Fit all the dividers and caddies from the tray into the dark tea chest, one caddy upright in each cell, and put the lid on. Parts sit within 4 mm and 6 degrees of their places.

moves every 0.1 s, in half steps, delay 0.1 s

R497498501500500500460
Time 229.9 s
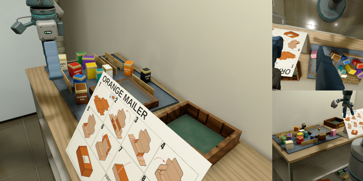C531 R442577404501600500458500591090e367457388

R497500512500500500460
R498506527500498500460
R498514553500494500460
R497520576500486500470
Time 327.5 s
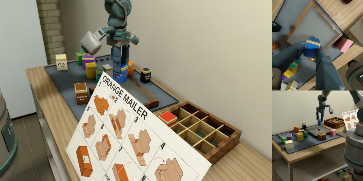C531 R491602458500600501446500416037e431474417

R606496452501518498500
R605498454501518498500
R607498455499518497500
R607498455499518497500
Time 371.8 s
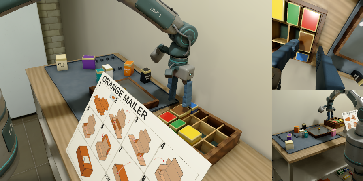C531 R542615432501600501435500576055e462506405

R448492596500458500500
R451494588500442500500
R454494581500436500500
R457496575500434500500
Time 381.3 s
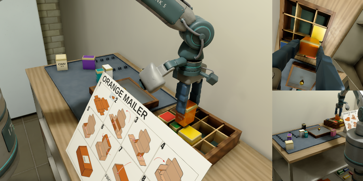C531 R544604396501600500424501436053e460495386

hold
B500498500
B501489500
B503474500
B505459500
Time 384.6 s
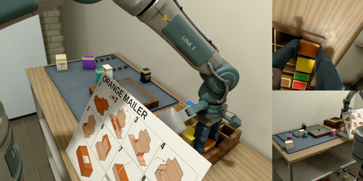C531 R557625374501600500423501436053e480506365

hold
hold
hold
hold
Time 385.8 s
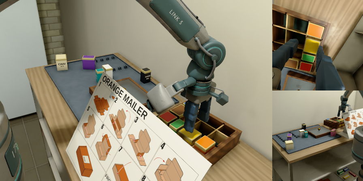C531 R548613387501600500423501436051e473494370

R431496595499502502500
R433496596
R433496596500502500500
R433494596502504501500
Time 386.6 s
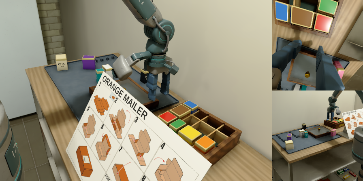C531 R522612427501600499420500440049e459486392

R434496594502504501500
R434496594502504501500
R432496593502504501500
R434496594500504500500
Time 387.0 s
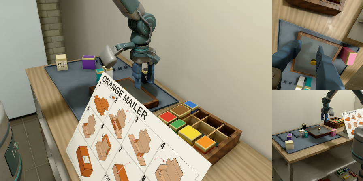C531 R508612448501600500418501442049e452486403

R434496594500504500500
R434496594502504501500
R434496594
R435496592502504501500
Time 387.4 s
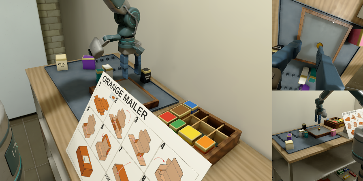C531 R495612468501600499417500445049e445488413

R435496592502504501500
R435494592502504501500
R435494592
R435496592503502499500
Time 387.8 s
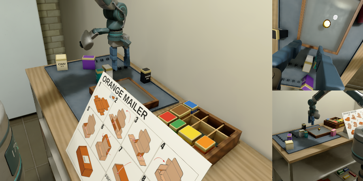C531 R482611488501600499415500447049e437492423

R435498592503502499500
R436498588502502501500
R442502578
R452506565
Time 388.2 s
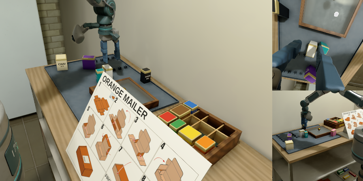C531 R469611507501600500414500448049e430500433

R466512547
R481516527
R489516511
hold
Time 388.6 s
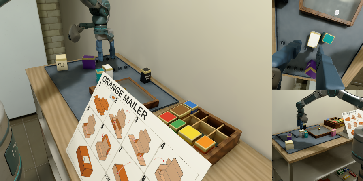C531 R463615516501600500414500448049e426508439

hold
hold
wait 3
R500496494
hold
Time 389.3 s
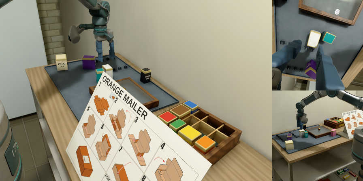C531 R463615517500600500414501448049e426509439

hold
hold
R499512497501502498500
R499528497
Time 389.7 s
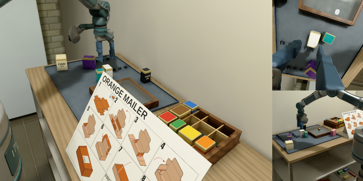C531 R463615516500600500414501448049e426508439

R497542497
R499542497
R501538498
R503526499
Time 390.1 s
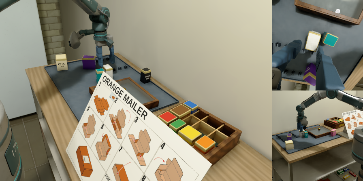C531 R463624516501600500414501449049e427514441

R503512499
hold
R499496497
R499496497500500500460
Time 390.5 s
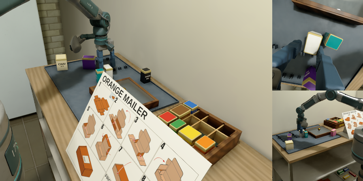C531 R464627517501600500414501449049e428516442

R499496497500500500460
R499496497500500500460
R500498496500500500490
R500496496500500500490
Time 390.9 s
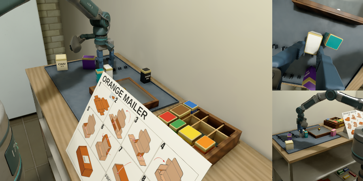C531 R464627517501600500414501449037e428516442

R500496496500500500490
R499496497
hold
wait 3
R499482497
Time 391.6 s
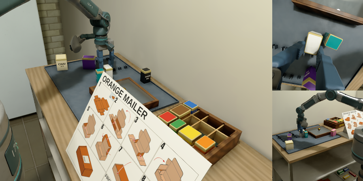C531 R464627517501600500414501449037e428516442

R499462497
R499440497
R500426496
R506410490
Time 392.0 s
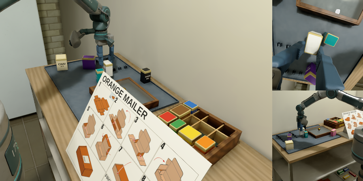C531 R464619517501600500414501449037e427512440

R516404481
R541424456
R566456434
R582482421
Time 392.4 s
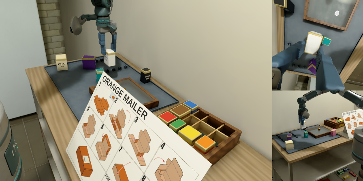C531 R469603511501600500414501449037e427501435

R582492419500498500500
R580496420500496500500
R580496420500496500500
R582494421498496499500
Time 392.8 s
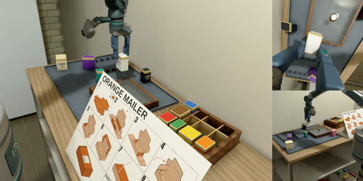C531 R486602494500600501415501447037e436495426

R582496419498496499500
R581496418498496499500
R581494418500496500500
R581494418501494498500
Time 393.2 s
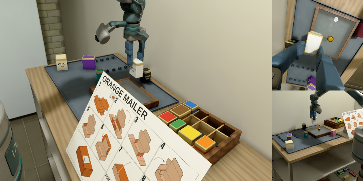C531 R503602478500600500417500445037e445493418

R582496419
R582496419498496499500
R582496421498496499500
R582496421500494500500
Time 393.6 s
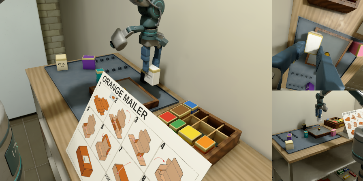C531 R520602461500600500419500442037e453493409

R581496418
R581496418501496498500
R582496421499496497500
R582496421499494497500
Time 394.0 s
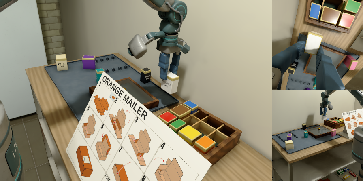C531 R537601445500600501421501439037e462496401

R582498421
R581496418500496500500
R580496420
R576498423
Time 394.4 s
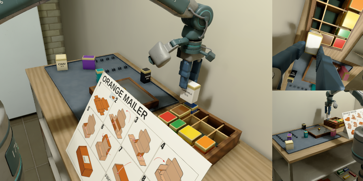C531 R556601426500600501423500436037e473507391

R572502428499500497500
R562506439
R548512450
R530516469
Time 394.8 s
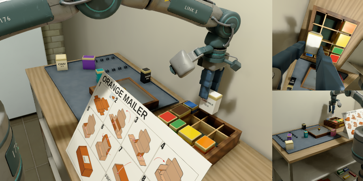C531 R569602414500600500423500436037e479517385

R516516483
R502510494
hold
hold
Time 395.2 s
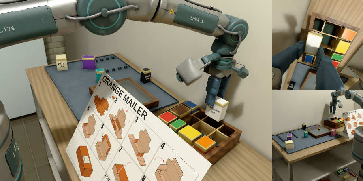C531 R572606411501600500423501436037e482525383

hold
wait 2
R494496500
R491496501
hold
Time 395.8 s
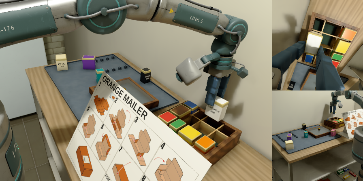C531 R572606411501600500423501436037e482525383

hold
R496498500
hold
R496500500
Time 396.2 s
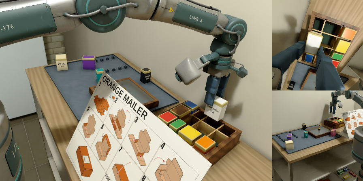C531 R572606411501600500423501436037e482524383

R498504499
R498512499499498497500
R496524498
R496528500
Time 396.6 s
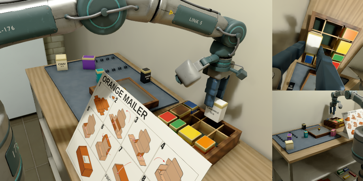C531 R572608411501600500424501435037e482525384

R496530498
R496530498
R496532498
R496534500
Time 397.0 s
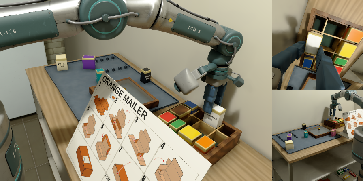C531 R572615411502600500424501435037e482528384

R496540500
R494540500
R496530498
R494518498
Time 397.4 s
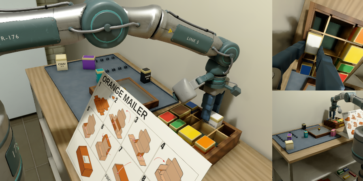C531 R572623411502600500424501435037e483533384

R496506498
hold
hold
R496498500500500500510
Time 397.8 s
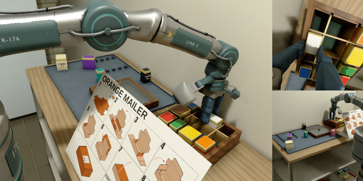C531 R572625411502600500424501435037e483535384

R496498500500500500506
hold
hold
R494496498
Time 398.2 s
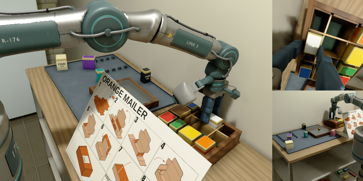C531 R572625411501600500424501435047e483536384

R494480498
R492462499
R478444511
R457442526500500500506
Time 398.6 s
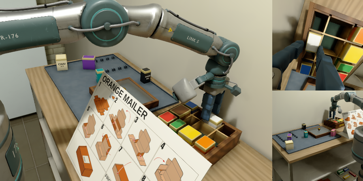C531 R572621411502600500424501435043e483532384

R434452545
R416470559
R407486570500502500500
R406492572500504500500
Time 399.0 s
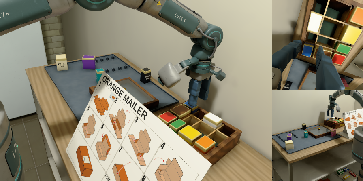C531 R558613421502600500424501436049e477513388

R405496569499506502500
R405494569501506503500
R405494569501508503500
R405494569502508501500
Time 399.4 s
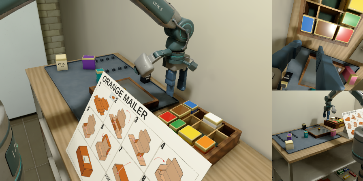C531 R539613437502600500421501439049e467501397

R405496569500508500500
R408494568499508502500
R408496568501508503500
R408496568502508501500
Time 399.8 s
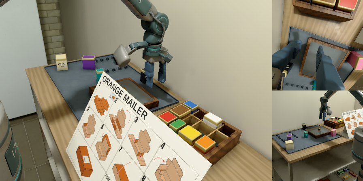C531 R520612452502600499417501444049e458494405

R405496569502508501500
R407492570502508501500
R406494568501508503500
R408496566501508503500
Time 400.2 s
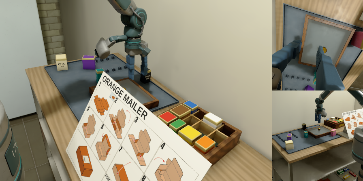C531 R501612467502600500414502449049e448490413

R408496566502508501500
R408494568502508501500
R406494568502506501500
R408496568502506501500
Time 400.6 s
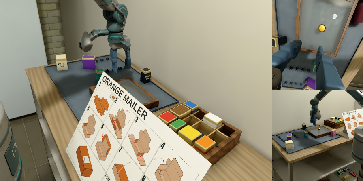C531 R482611482501600500411501454049e438489420

R410496567
R414498564500502500500
R424504554499502502500
R437510544
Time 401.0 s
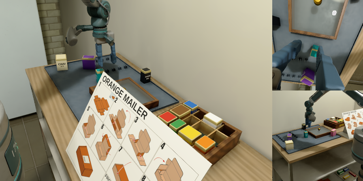C531 R464612496502600500410502457049e428491428

R458514528
R474516515
R490512504
R496504498
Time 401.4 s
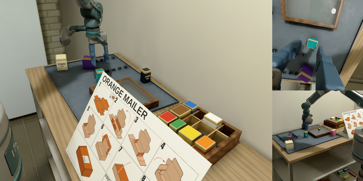C531 R456615502501600500410501457049e424494433

hold
hold
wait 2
R502498496
R504496495
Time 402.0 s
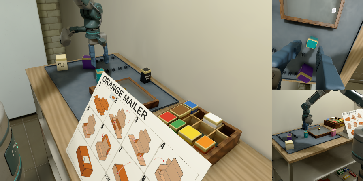C531 R456616502501600500410501457049e423495433

hold
hold
hold
R499514497
R497530497
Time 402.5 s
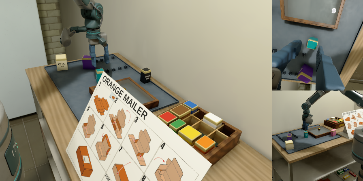C531 R457615502501600500410501457049e424495433

R497542497
R499542497
R501538498503502499500
R503528499
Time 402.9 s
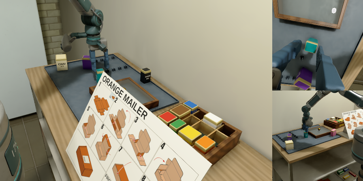C531 R457623502501600500410500457049e425499435

R503512499
R501500498500500500500
hold
R499498497500500500460
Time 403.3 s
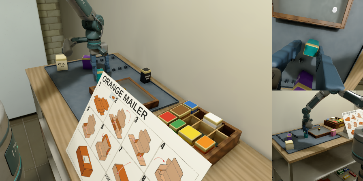C531 R458627502501600501409501458049e426502436

R499498497500500500460
R499498497500500500460
R499496497500500500463
hold
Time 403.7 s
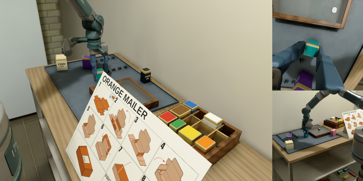C531 R457628502501600500409501458037e426502436

hold
R499480497
R499460497
R501436498
R502422496
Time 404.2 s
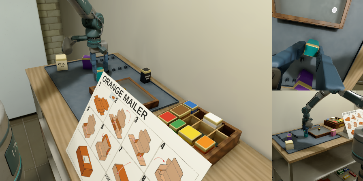C531 R457624502501600500409501458036e425500435

R518410483
R539412468
R566436449500498500500
R585466435
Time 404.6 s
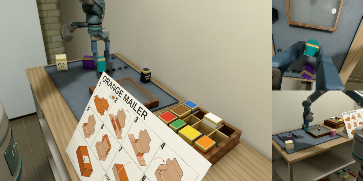C531 R461608499501600501409501458036e425490429

R592486427500496500500
R595492426500494500500
R593494425498492499500
R593494425498492499500
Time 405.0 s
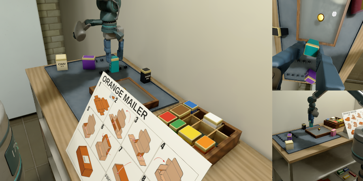C531 R479603485500600501411501455036e434486420

R594494428498492499500
R594494428501492498500
R595496426501492498500
R593494425501492498500
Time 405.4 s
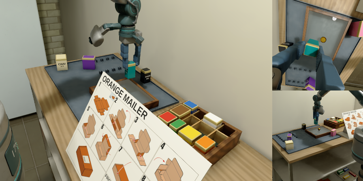C531 R499603470500600501414501450036e444486413

R593494425498490499500
R594494428498490499500
R595496426498492499500
R595496426501492498500
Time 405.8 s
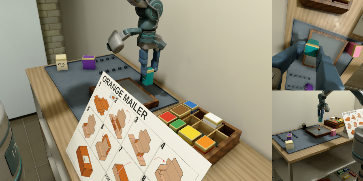C531 R518602455500600500417500444036e453489405

R595494426501492498500
R594494428501492498500
R594494428499492497500
R592496427499492497500
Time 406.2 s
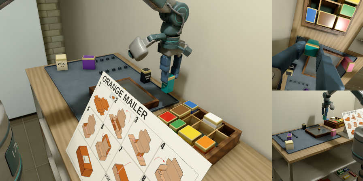C531 R538602440500600501421501439036e463496397

R589496428
R586500431500498500500
R573504441
R558512452
